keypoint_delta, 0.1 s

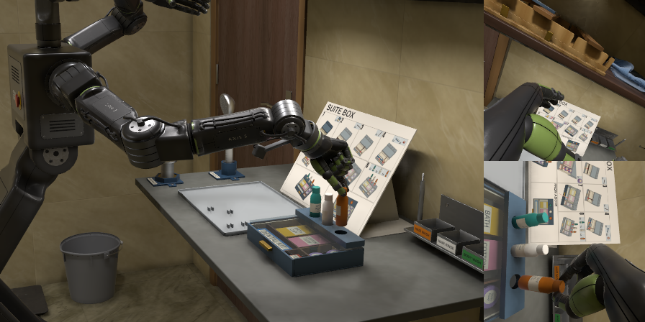R 230 432 1426, 55 82 -18, 36 -3 93, 6, tips 15 32 124, 16 59 125, 7 45 63, -10 43 56, -22 42 50. L -138 49 1838, 65 39 -65, -71 2 -70, 96, tips 15 12 123, 21 -106 124, 4 -106 125, -13 -107 122, -28 -104 102. Camera 598, 0 25 97, 100 -2 0

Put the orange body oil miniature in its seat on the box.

R499511500502499505498500495t501512497i502488496m500500501r500500500l500500500 L499500500501499499501499499
